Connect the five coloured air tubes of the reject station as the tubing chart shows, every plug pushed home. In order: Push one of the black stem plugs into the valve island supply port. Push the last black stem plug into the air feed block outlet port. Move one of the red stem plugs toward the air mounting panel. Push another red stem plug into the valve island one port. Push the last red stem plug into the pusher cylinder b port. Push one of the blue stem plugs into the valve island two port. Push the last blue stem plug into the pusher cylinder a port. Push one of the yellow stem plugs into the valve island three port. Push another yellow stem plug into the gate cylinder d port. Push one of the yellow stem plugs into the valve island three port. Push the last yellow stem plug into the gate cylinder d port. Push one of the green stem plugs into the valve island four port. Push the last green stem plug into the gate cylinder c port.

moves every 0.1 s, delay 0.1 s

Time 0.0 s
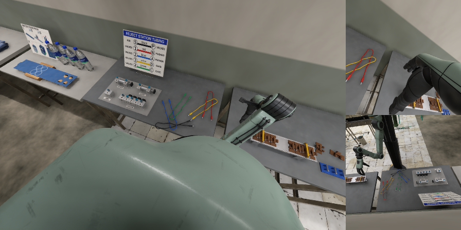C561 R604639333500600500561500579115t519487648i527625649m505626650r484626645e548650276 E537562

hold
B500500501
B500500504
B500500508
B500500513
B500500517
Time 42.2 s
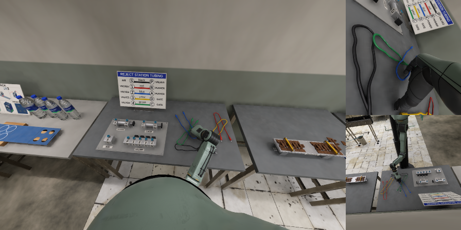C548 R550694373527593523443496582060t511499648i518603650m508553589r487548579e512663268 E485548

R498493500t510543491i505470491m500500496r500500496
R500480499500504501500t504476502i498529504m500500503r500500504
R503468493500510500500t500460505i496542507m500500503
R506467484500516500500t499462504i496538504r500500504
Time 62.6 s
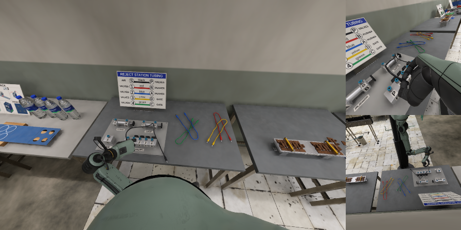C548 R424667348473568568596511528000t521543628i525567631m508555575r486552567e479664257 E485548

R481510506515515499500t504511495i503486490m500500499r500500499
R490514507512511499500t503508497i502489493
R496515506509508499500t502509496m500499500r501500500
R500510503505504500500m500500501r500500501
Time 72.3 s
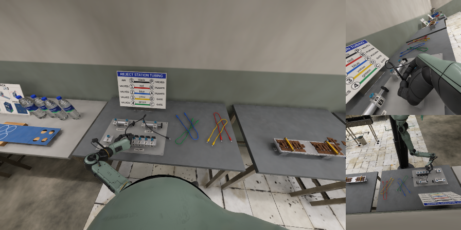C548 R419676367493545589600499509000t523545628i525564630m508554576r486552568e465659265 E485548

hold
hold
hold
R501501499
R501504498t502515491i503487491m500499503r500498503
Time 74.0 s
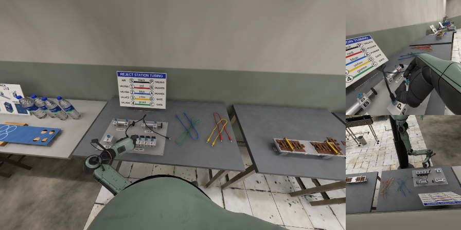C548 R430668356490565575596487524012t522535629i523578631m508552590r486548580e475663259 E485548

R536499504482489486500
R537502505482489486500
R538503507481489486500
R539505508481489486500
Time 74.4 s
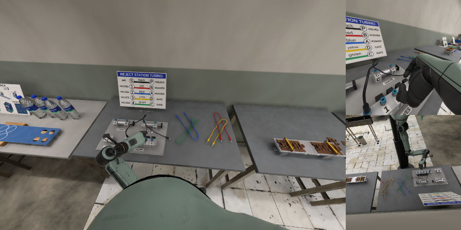C548 R446669357494585552586479546012t522535629i523578631m508552590r486548580e483665258 E485548

R538507509482489486500
R538509510482488485500
R537510510481488485500
R536511510481489486500
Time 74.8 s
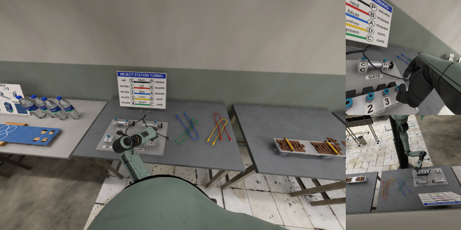C548 R464673360507597524571478567012t522535629i523578631m508552590r486548580e486665260 E485548

R535514511481489486500
R534517511481488486500
R531520511482488486500
R527523511483489486500
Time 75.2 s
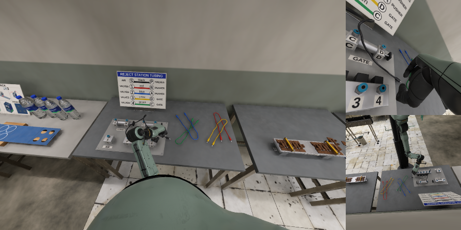C548 R481680363525597497553488584012t522535629i523578631m508552590r486548580e487664266 E485548

R518522509488492490500
R510519506494496495500
R504511503498498498500
hold
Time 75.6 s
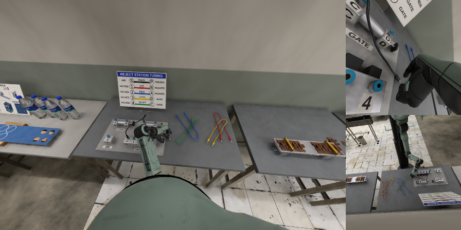C548 R489688366538591485544497590012t522535629i523578631m508552590r486548580e487663270 E485548

hold
hold
hold
R503503505500495500500
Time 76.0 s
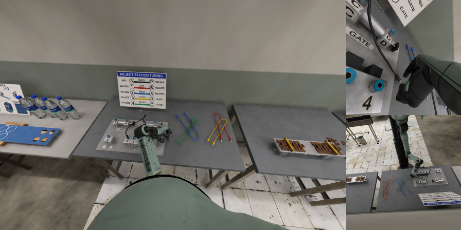C548 R489689366538591485543497590012t522535629i523578631m508552590r486548580e487663270 E485548

R505505510500490499500
R506506509500488499500
R505508506500487500500
R503512504501489500500
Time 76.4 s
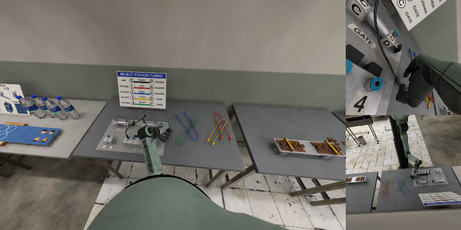C548 R491691370540591491529497596012t522535629i523578631m508552590r486548580e489663268 E485548

R501515502501493500500
R500514501
R500509500
R500505500
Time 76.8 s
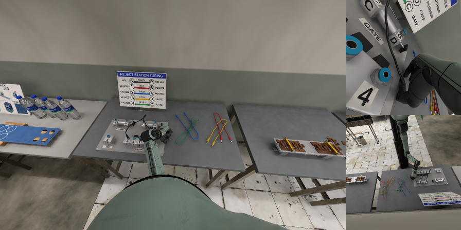C548 R491697371541591495521496598012t522535629i523578631m508552590r486548580e491664264 E485548

hold
hold
R501499500500492500500t500501500i500498500
R501500500500486500500t501504500i501495500
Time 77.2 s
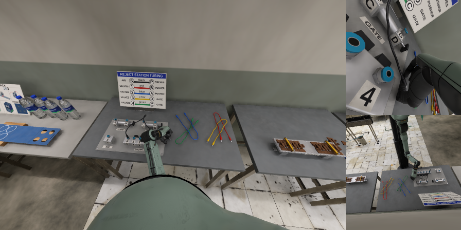C548 R491697371541591496519496598012t522535629i523578631m508552590r486548580e491664264 E485548

R501500499500490500500
Ri500495500
Rt500502500i500495500
Ri501495500
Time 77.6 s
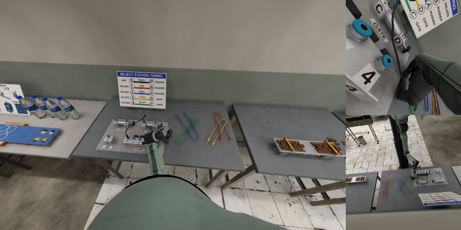C548 R491697371541591501507496600005t523539629i524572631m508552590r486548580e493665261 E485548

Rt500502500i501495500
Rt500499500i500499500
Rt501508496i501492496m500500498r500500498
Rt502517490i503485490m500499496r500500496
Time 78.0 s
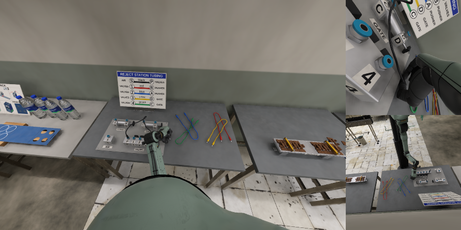C548 R491697371541591501507496600003t522539629i524569631m508552590r486548580e493665260 E485548

Rt503523486i505480486
Rt503522487i504481487m500500496r500500496
Rt504524487i505479487m500500496r500500497
R500497500m500500496r500500497
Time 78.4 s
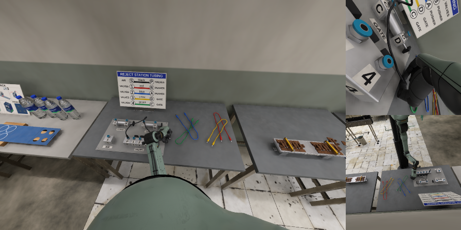C548 R491697371541591500507496600000t522541628i525567630m508552585r486548575e493665260 E485548

R500492500m500500496r500501497
R499484500503501501500t504524486i505479486m500500496r500501497
R499475499508504503500
R494467497513506505500t504524485m500501497r500501497
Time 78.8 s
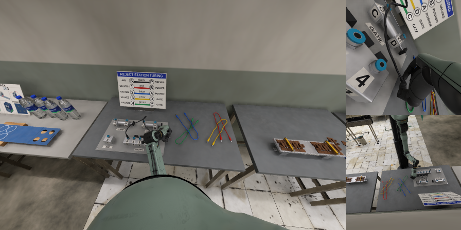C548 R491692371540591503509493599000t522541629i525567631m508552579r486549571e493665260 E485548

R483459495519508505500
R471458493523510505500
R462463492524510504500m500501498r500502498
R457470492523509503500
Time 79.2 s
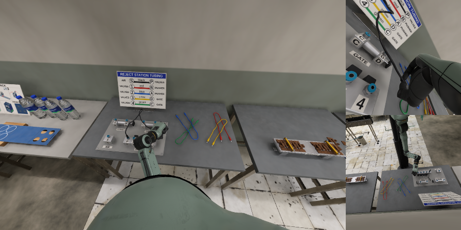C548 R481674370535590526523465591000t522541629i525567631m508553577r486550569e493666255 E485548

R454476491522508503500
R451479491522508504500
R448481491522508505500
R445482491521507506500
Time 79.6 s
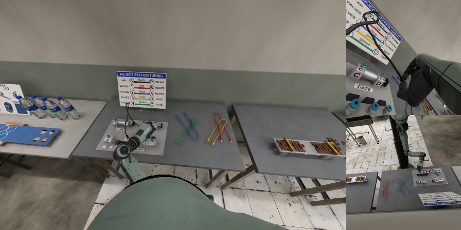C548 R461663367535578551536438570001t522541629i525567631m508554576r486552567e489666254 E485548

R444484491519506508500
R444486492516504511500
R444487492514502513500
R445487491511500515500
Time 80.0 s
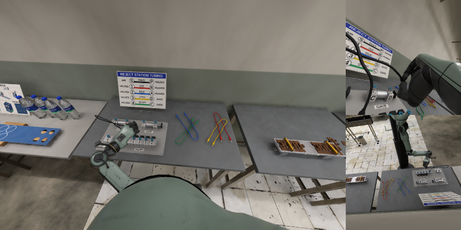C548 R436655364530566569551428547001t522541629i525567631m508554576r486552567e477663260 E485548

R445490491508497519500
R447494492505494522500
R452502493501490523500
R458511493498488524500
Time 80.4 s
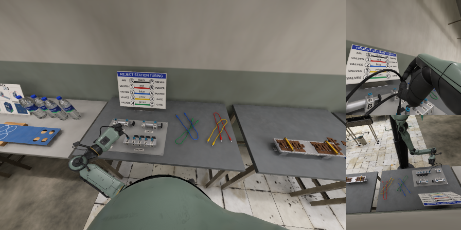C548 R411652361507563577568440542001t522541629i525567631m508554576r486552567e464659263 E485548

R468519494497487524500
R476524497496486523500
R483527500494485522500
R487527503494484522500
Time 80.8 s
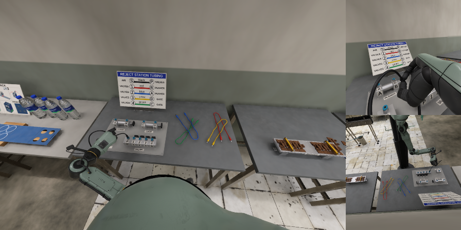C548 R396661359469562572574469559001t522541629i525567631m508554576r486552567e466660261 E485548

R490526504493484522500t504526485i505477485
R493523505493485520500
R496517504495488516500
R498512502497492511500i505476483
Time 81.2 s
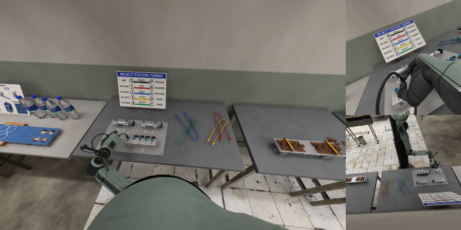C548 R390671360437554556565497576000t521541629i525567631m508554575r486552567e477664258 E485548

R500507501498495505500
hold
hold
hold
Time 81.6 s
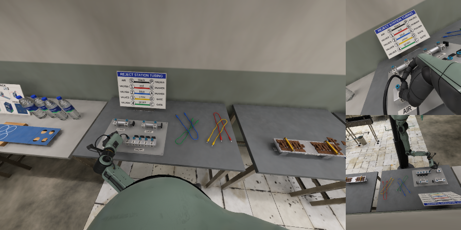C548 R389673360430550550560503580000t519542628i525567632m508554575r486552567e481665257 E485548

hold
hold
hold
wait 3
R498500502
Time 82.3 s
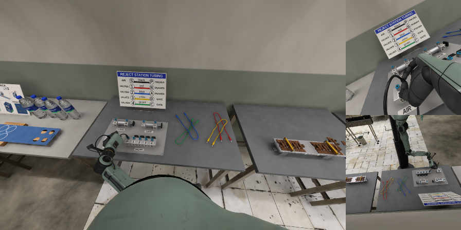C548 R389673360430550551560503580000t518543628i525567632m508554575r486552567e482665257 E485548

R490500510496502500500
R481501518493503498500
R477502522490504497500
R478504520487506496500
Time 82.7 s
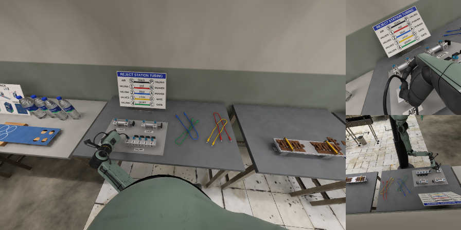C548 R384674365433555549563508577000t518543628i525567632m508554575r486552567e475663261 E485548

R485504513489505497500
R493504506492503498500
R497503502495502498500
hold
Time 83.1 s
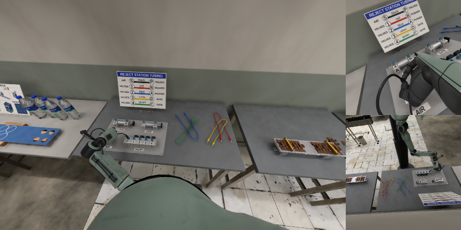C548 R379676370438565545568516571000t518543628i525567632m508554576r486552567e463657270 E485548

hold
hold
R497500499
R495501499
R496503500
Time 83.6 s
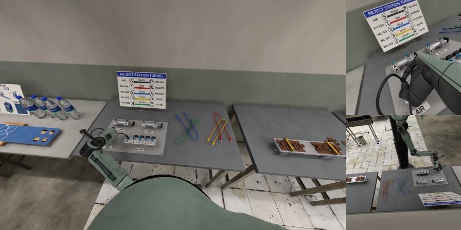C548 R379676370439566544569516571000t518543628i525567632m508554576r486552567e462657271 E485548

R497504500
R498504500
R499504499500499501500
R502505496502499502500
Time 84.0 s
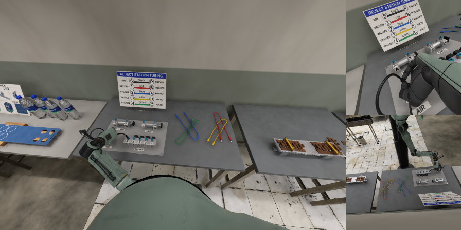C548 R379677370439566544569516571000t518543628i525567632m508554576r486552567e462657271 E485548

R505505493503498503500
R504504494
hold
hold
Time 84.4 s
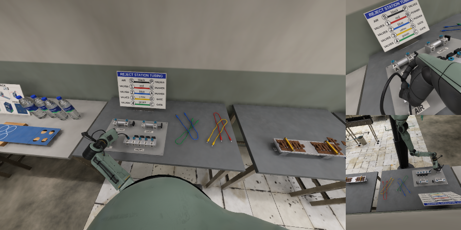C548 R380677369436563545567516572000t518543628i525567632m508554576r486552567e465658269 E485548

R501505497
R502507497
R502508497
R501508497
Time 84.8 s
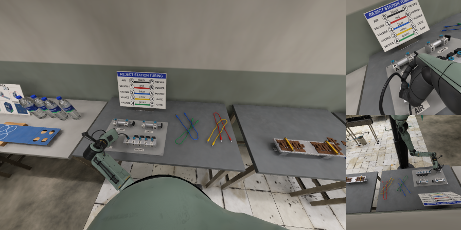C548 R380678369436562545567516572000t518543628i525567632m508554576r486552567e465658269 E485548

R501505497
R502502497
R501501497
hold
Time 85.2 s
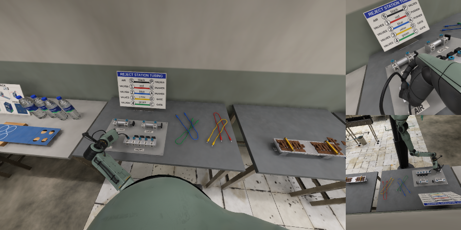C548 R380678369436562545567516572000t518543628i525567632m508554576r486552567e465658269 E485548

hold
R500501498t507522488i504478484m500500501r500499501
R498500499t506512494i502488491m500499506r500498505
R498499499t505501499i500502497m500498509r500497510
